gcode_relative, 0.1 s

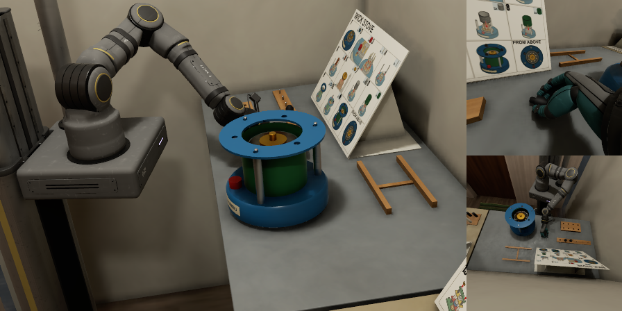R 512 202 17, 30 57 -77, 88 -47 0, 18, tips 13 24 104, 20 54 105, 6 55 105. Base. Camera 616 -1187 734, -17 87 -46, 98 14 -10

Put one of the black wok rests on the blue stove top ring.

G91 G1 X0.0 Y0.0 Z0.0 A0.0 B0.0 C0.0 S3.4
